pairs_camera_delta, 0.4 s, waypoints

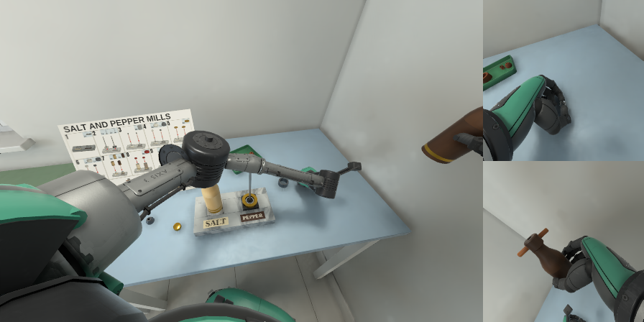R 419 -49 286, -40 -52 75, 91 -30 27, 47, tips 15 14 124, 21 75 126, 4 75 126, -13 73 122, -28 90 109. L 284 97 643, 38 57 72, 31 66 -69, 2, tips 17 -34 106, 19 -59 108, 7 -44 67, -10 -40 59, -21 -39 54. Base. Head 21 40. Camera 529, -3 -71 -70

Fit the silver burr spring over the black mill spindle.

R: position x=+0 y=+0 z=+0 grip=-15 thumb thumb_x=+1 thumb_y=+18 thumb_z=-3 index index_x=+0 index_y=-11 index_z=-2 middle middle_x=+0 middle_y=-5 middle_z=-2 ring ring_x=+0 ring_y=-1 ring_z=+0 little little_x=+0 little_y=+0 little_z=+0 | L: position x=-12 y=-34 z=-35 rotation rx=+0.0 ry=-0.7 rz=-0.7 grip=-2 thumb thumb_x=+1 thumb_y=-4 thumb_z=-2 index index_x=+1 index_y=+6 index_z=-3 middle middle_x=+0 middle_y=+0 middle_z=-4 ring ring_x=+0 ring_y=-1 ring_z=-2 little little_x=+0 little_y=-1 little_z=-2 | head pan=-0.1 tilt=+0.0
